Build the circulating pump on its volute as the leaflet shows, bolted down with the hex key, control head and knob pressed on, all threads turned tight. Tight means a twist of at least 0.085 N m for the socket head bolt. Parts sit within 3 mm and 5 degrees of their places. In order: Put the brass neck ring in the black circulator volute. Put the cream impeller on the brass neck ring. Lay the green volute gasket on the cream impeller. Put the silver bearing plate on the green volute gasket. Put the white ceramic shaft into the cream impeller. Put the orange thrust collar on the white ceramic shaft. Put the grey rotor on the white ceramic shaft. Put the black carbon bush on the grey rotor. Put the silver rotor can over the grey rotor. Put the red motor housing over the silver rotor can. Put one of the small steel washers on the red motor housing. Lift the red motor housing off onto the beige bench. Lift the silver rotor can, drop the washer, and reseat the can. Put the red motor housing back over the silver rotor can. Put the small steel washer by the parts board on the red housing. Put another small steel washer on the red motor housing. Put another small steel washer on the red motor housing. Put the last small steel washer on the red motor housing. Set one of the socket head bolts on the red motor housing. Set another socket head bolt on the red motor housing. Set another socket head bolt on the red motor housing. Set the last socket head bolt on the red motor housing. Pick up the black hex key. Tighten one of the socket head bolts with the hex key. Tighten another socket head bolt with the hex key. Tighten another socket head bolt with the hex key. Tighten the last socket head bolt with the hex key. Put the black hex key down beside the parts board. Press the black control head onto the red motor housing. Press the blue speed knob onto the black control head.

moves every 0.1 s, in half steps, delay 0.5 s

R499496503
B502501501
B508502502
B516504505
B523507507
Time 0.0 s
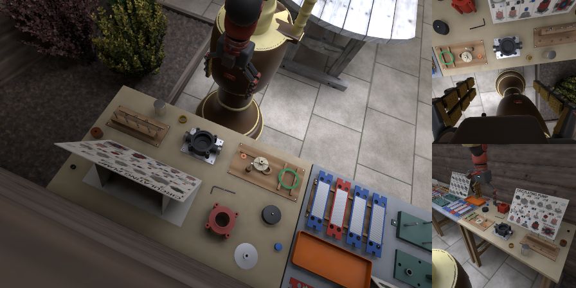C565 R525656377500600500412500547132e550535465

B530509509
B535511510
B539512512
B541512513
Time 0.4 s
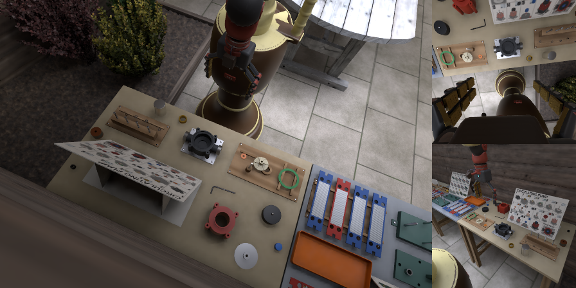C565 R525656375500600500411500546132e550535463

B541512513
B539512512
B536511511
B532509509
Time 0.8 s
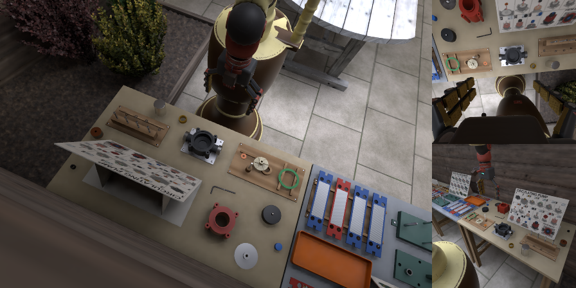C565 R525656360500600501410500544132e548535450

B526507507
B518505505
B510503503
hold
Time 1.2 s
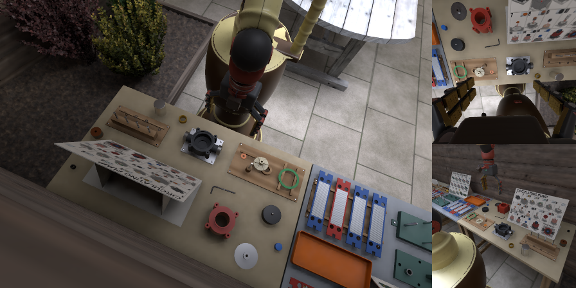C565 R527656342500600501409500541132e547535433

hold
hold
R497500499
hold
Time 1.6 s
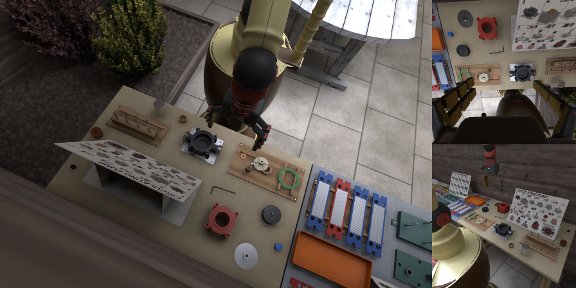C565 R528656331500600501408500539132e546535422

hold
hold
hold
hold
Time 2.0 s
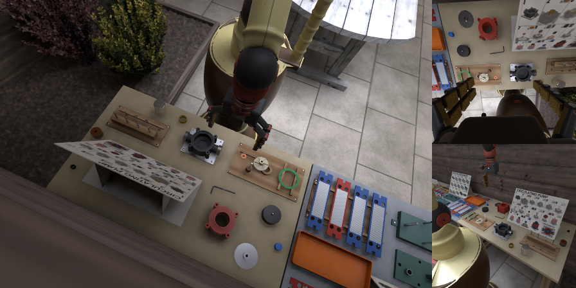C565 R528656332500600500408500539132e546535421

hold
hold
hold
hold
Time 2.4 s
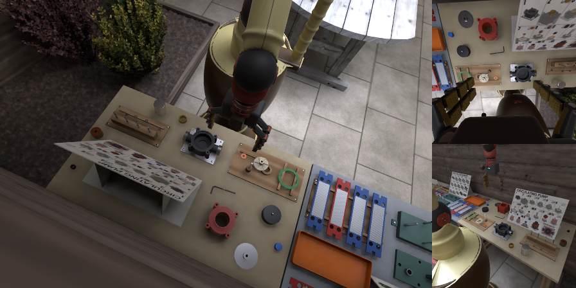C565 R528656331500600501408500539132e546535421

R498494505
hold
hold
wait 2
R490496512500500500460
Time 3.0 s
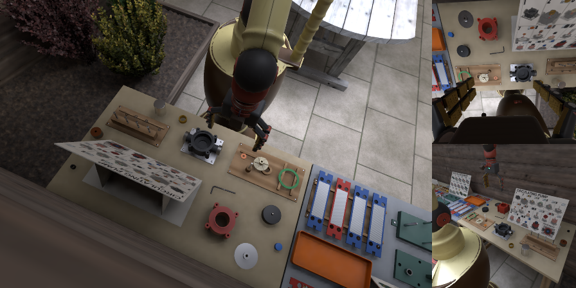C565 R528656331500600501408500539132e546535421

R482500525500500500460
R469524548500500500460
R456552566
R444576579
R442586583498500501460
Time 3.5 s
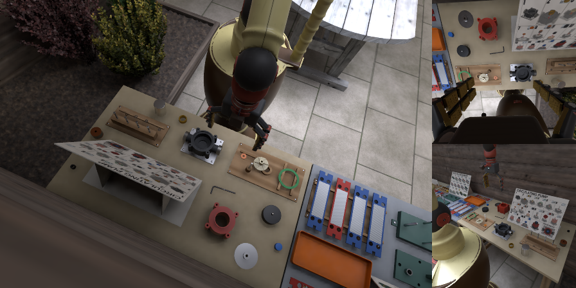C565 R528656331500600501408500539132e546535421

R442592583499500503460
R444592582501500502460
R445594581501500502460
R445596581499500503460
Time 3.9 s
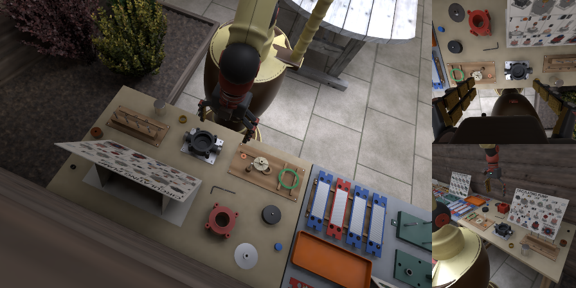C565 R521663342501600501408500539128e545535425

R445598581499500503462
R445598581
R446598578
R450596572
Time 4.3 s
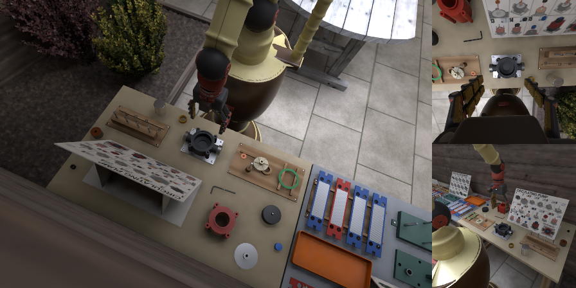C565 R509683358501600500408501539094e541538424

R456588562
R465574550
R477552534
R490532519
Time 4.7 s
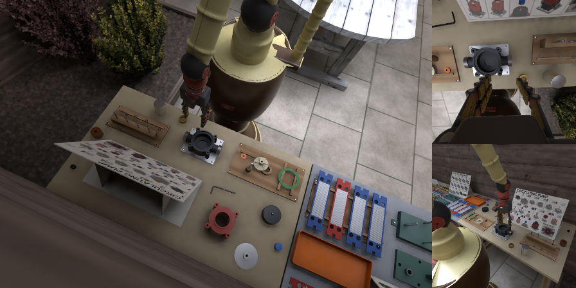C565 R498704375501600500408501539058e531544418

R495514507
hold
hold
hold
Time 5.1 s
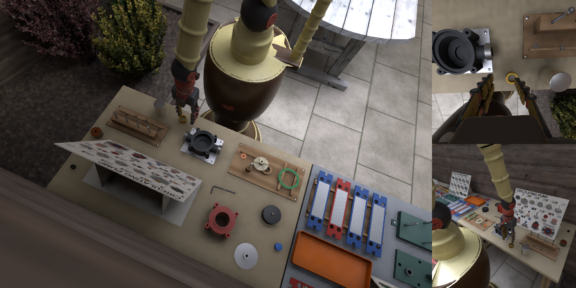C565 R490722386502600500408502539052e516553413

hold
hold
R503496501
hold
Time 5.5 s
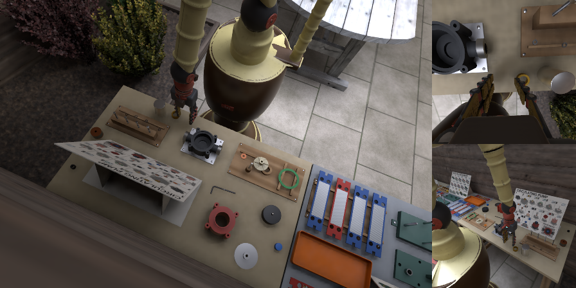C565 R488725388500600500408500539052e513556411

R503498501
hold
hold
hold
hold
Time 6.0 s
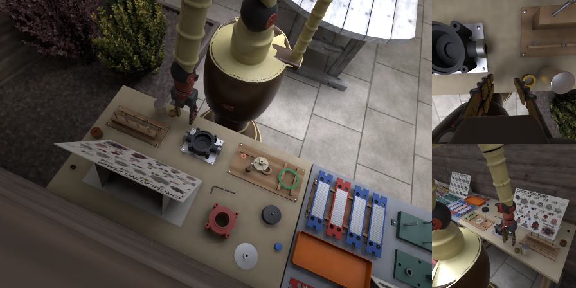C565 R489725388500600500408500539052e513556411

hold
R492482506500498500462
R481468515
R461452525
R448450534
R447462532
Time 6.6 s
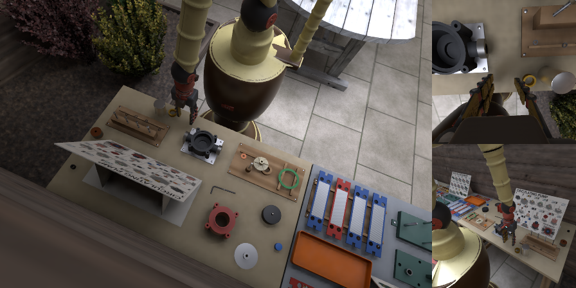C565 R489725388500600500408500539052e513556411

R461486525
R480520513
R495546503
R503550501501500502500
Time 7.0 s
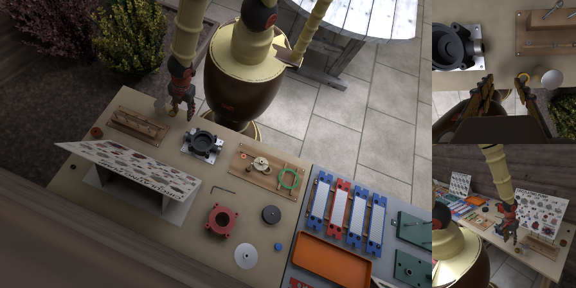C565 R485720390500600500408500538051e514553416

R503534501
R504514503
R502502504
hold
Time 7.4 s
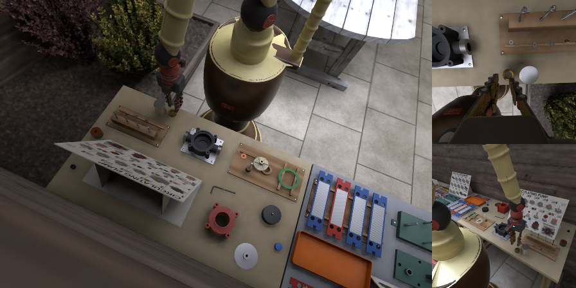C565 R476716395501600499408501538021e511552420

hold
hold
hold
hold
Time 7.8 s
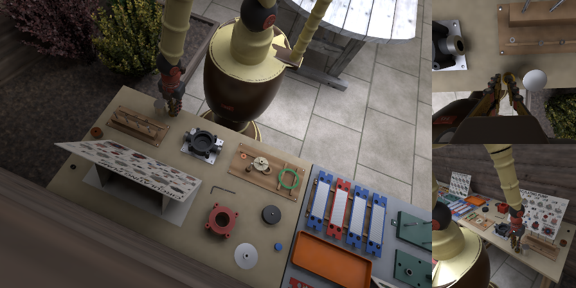C565 R476725395500600500408500538014e506557416

R502508499
R504520498
R504524500
R503518501
R501508502
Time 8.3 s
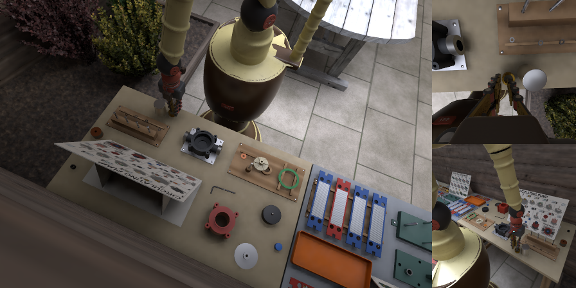C565 R476725395500600500408500538014e506557416

hold
R503498501
R503498501500502500486
hold
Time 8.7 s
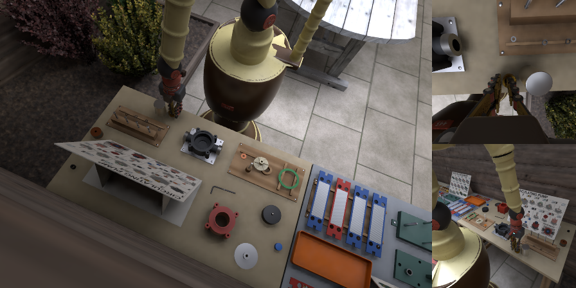C565 R476729395500600500408500538014e504560414

hold
hold
hold
hold
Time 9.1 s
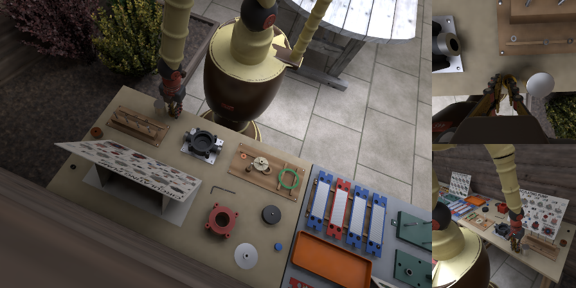C565 R477730395500600500408500538014e503561413

hold
hold
hold
hold
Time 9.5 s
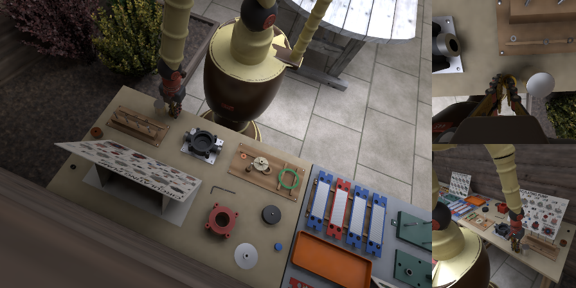C565 R476730395500600500408500539007e503561413

hold
hold
R501480502
R501462502
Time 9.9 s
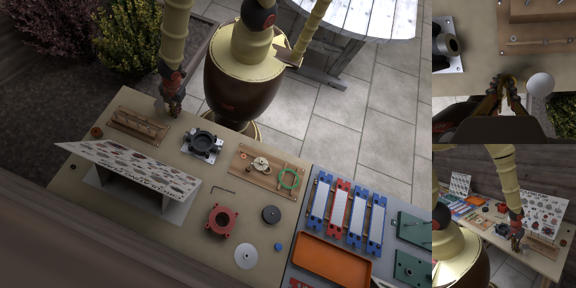C565 R476730395500600500408500539006e503561413

R503436501
R504420500
R505422497
R512438489499500498500
R534456462497500490500
R558466433494498485500
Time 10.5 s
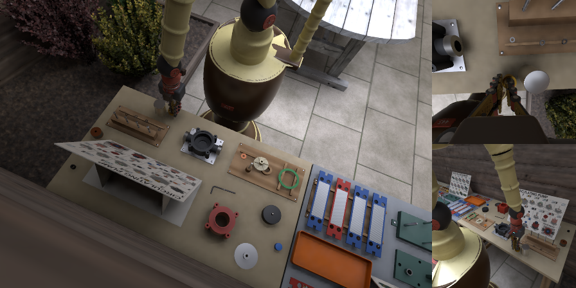C565 R476725395500600500408500539006e505559415

R575478415492498481500
R587486407491500478500
R587496404488500477500
R585502408488500477500
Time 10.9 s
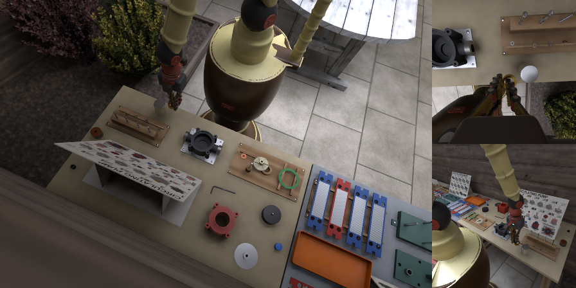C565 R478711393501600499408501539006e515549421

R573508421490500481500
R559512437492500484500
R541512458493500488500
R524508476494502492500
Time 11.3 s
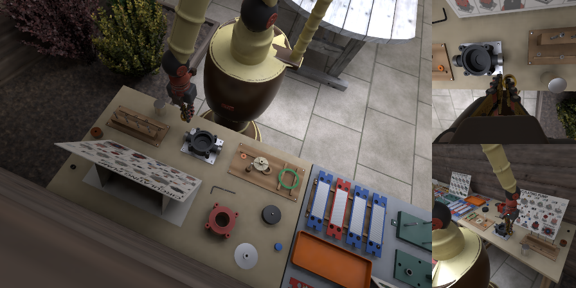C565 R494707375513599496409514538006e521548417

R509504491
R502500499
hold
hold
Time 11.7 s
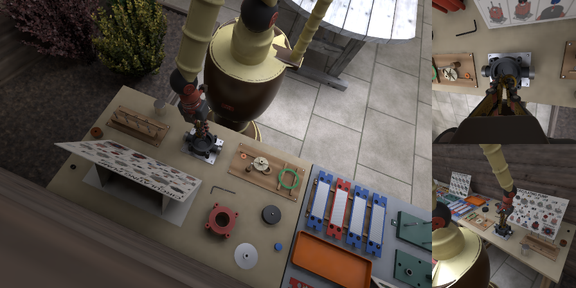C565 R508710360524597491411526537006e522551408

hold
hold
hold
R501500502
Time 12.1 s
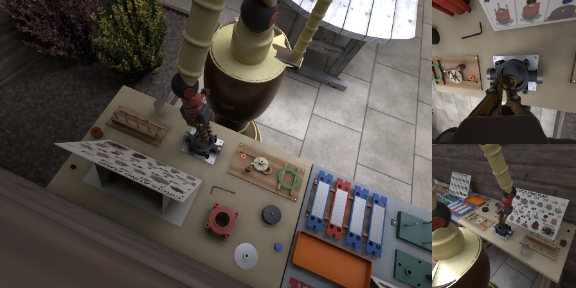C565 R510711357527596488412529537006e521553406

R498502501
R498506501
R498506501
R498508501
R498508501500498500500
R501508502
R501508502
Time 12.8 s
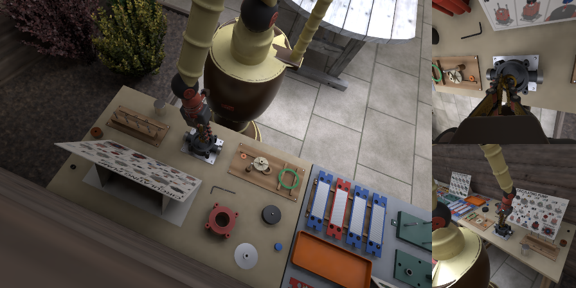C565 R510712357526596488412529537006e521553406

R501508502
R499508503
R499508503
R499508503
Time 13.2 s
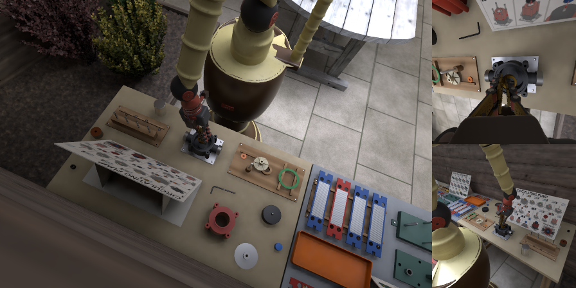C565 R509714357527596489412529537006e520555405

R501508502
R501508502
R501508502
R501508502
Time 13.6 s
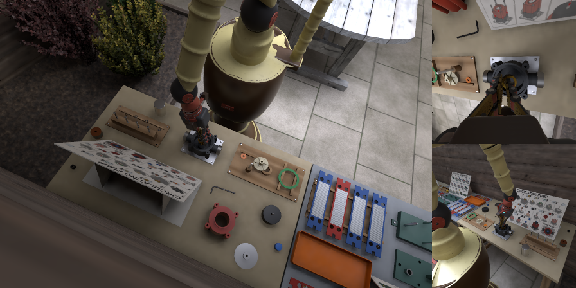C565 R509716357527596489412529536006e519557403

R501508502
R501508502
R499508503
R499508503
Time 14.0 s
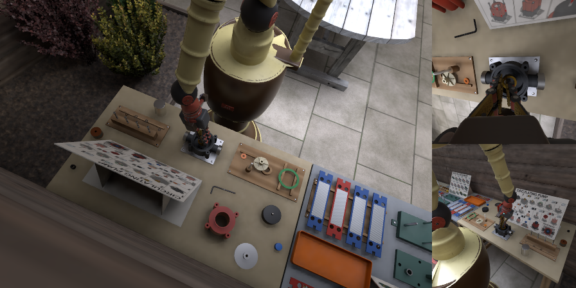C565 R509719357527596489411529536006e518558402

R501508502
R503508501502502504500
R503506501504502507500
R503504501504500512500
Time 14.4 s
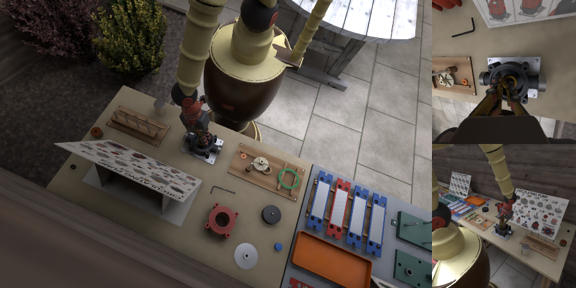C565 R509721357527596489412529537006e517560401

R503502501503498510500
R501500502503500505500
hold
hold
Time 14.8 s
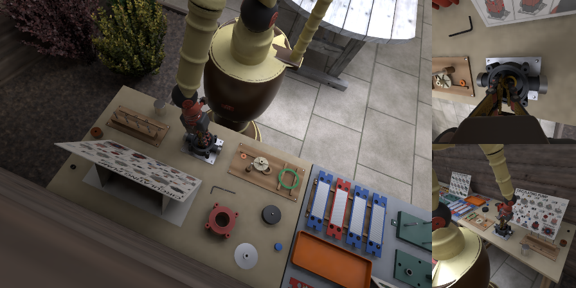C565 R509723357526596489411528537006e517561399

hold
R499498503500500500510
R497498504500500500506
hold
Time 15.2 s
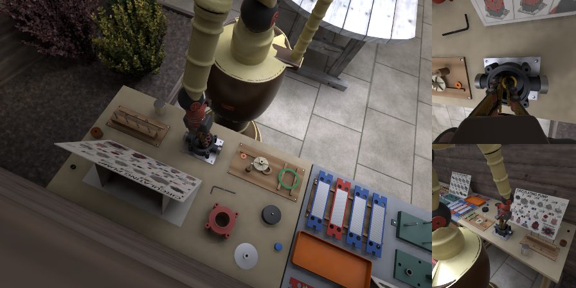C565 R510725357520598492410522538006e519561397

hold
hold
hold
hold
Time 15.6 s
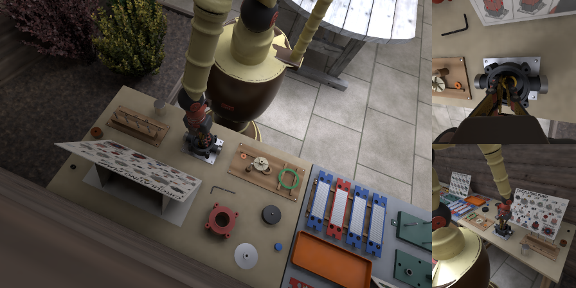C565 R509725357520598492410521538006e518561397

hold
hold
R501496502
hold
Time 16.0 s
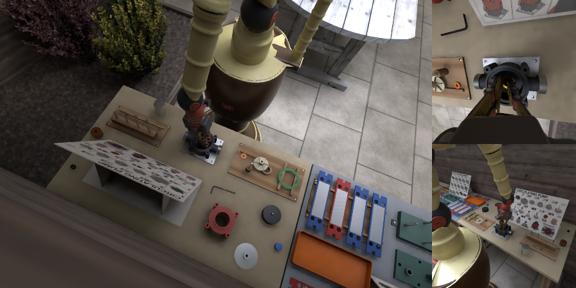C565 R509725357520598492410522538012e518561397

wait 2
R497482504
R494464506
R488442507
R490432507
R512432498501500502500
R544438488502500504524
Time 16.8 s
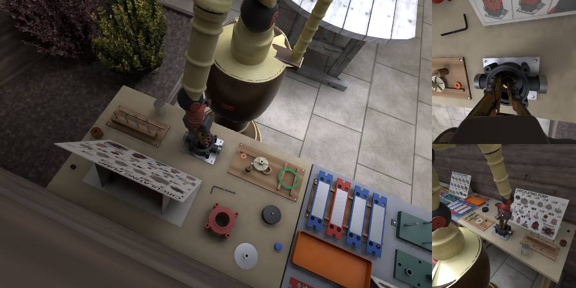C565 R509724357520598492410522538012e518561397

R580446476504500507500
R607454466505500509500
R623468462506500511500
R625482463505500509500
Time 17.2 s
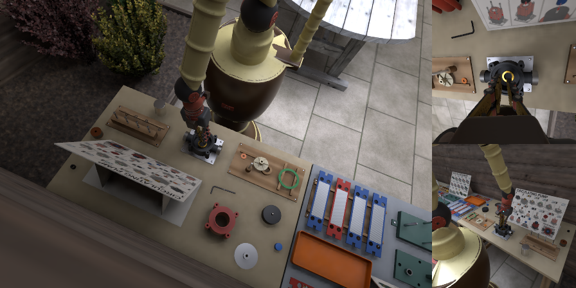C565 R508713358520598492410521538012e521554404

R625498463505500509500
R623512462505500509500
R616532463504498507500
R608548468503498505500
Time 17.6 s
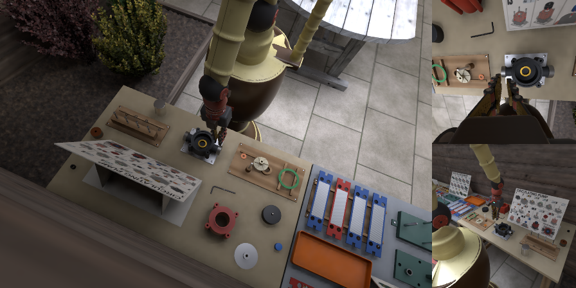C565 R525703352513599494409515538015e534546408

R585560478502500504500
R561558483499500503500
R537546492500500500500
R519530497
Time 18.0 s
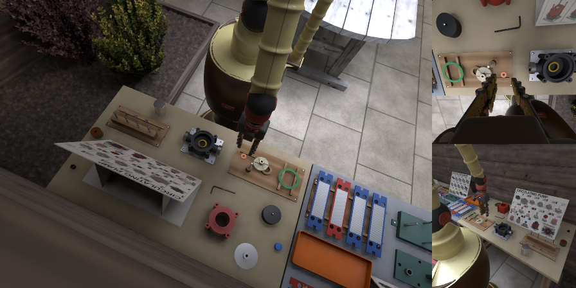C565 R551704344504600498408505539036e548545402

R506514499
R501504502
hold
R499496503498500501500
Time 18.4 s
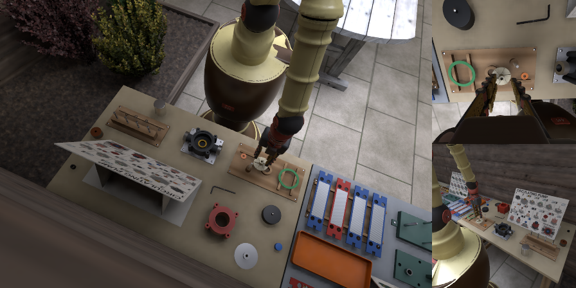C565 R567716339500600500408500538036e559553390

hold
hold
hold
hold
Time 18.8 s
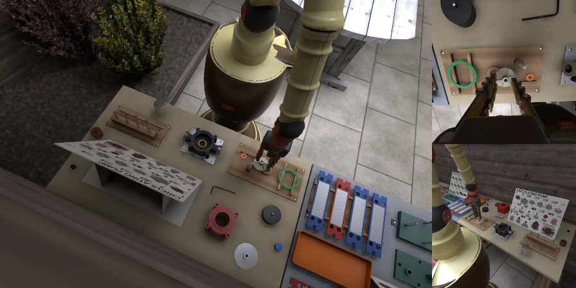C565 R569719338500600500408500538036e561556386

hold
R499498503
hold
R497498504
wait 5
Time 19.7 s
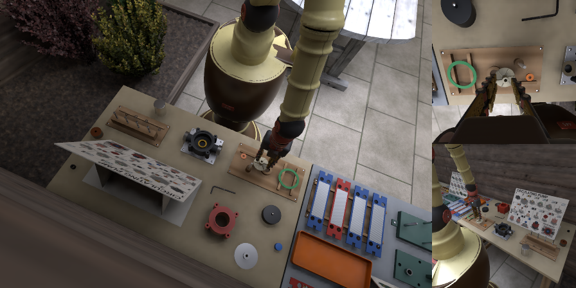C565 R569719338500600500408500538036e561556386

hold
R497498504497500495500
R495502507493500490500
R491510509490500489500
R493518508492500493500
R497518504494500497500
R498516501
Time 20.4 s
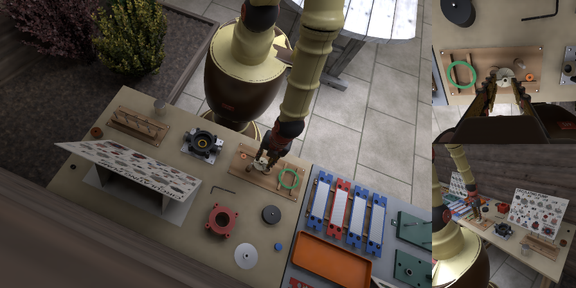C565 R569719338500600500408500538036e561556386

hold
hold
R499496503
R499496503500500500472
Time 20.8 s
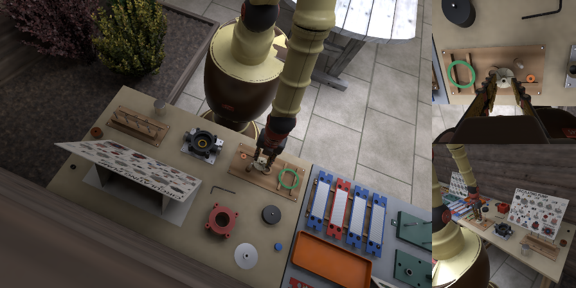C565 R568721340506600494408508538036e558557387

R499498503
hold
hold
hold
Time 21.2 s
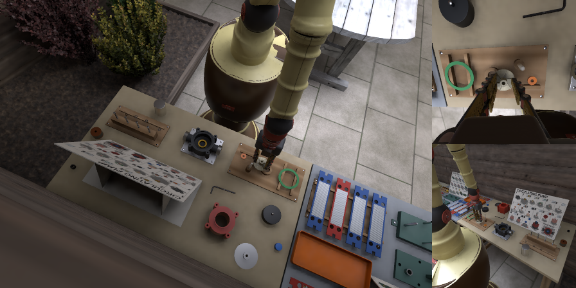C565 R567724339506600493408509538036e558558385

R499496503
hold
hold
hold
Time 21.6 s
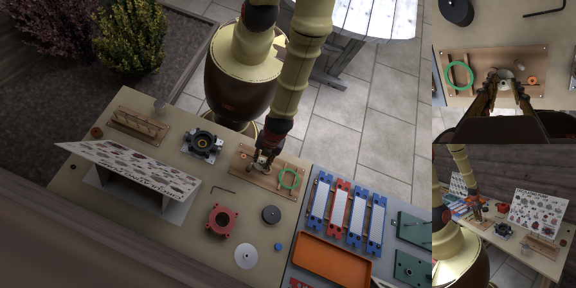C565 R567724339506600493408508538030e558558385

hold
hold
hold
hold
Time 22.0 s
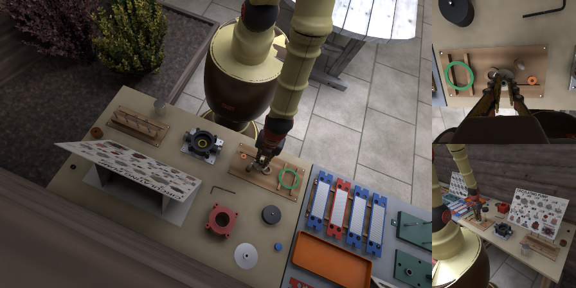C565 R568724339506600493408508538015e558558385

hold
R499480503
R497460504
R491426505
R478404509
R449400518503500501500
R419416527505500502500
R393450534505500504500
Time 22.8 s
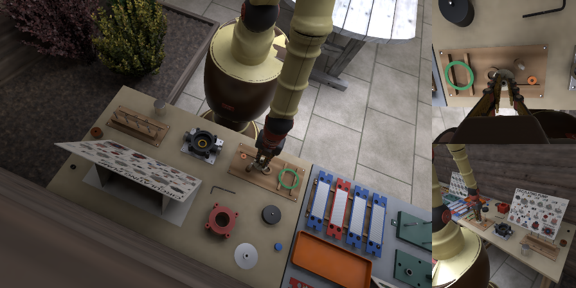C565 R568723339506600493408508538015e558558386

R379484537506500506500
R376512538506502506500
R376526538506502508500
R379534541506500508500
